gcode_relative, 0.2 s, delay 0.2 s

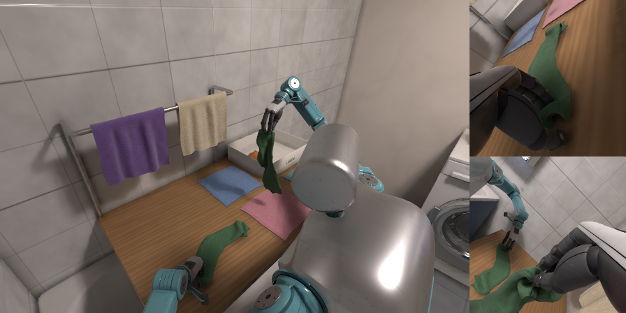R 494 -274 366, 0 37 -93, 1 93 37, 0, tips 15 35 125, 21 50 126, 3 51 127. L 422 208 17, 4 -7 -100, -53 84 -8, 46, tips 15 -16 124, 21 -77 125, 4 -77 125. Base. Camera 30 456 762, 57 -64 -51, -75 -66 -1

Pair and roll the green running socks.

T1 G91 G1 X0.0 Y0.0 Z0.0 A0.0 B0.0 C0.0 S0.0
T2 G91 G1 X-0.7 Y2.1 Z-0.2 A0.5 B0.5 C0.0 S46.6
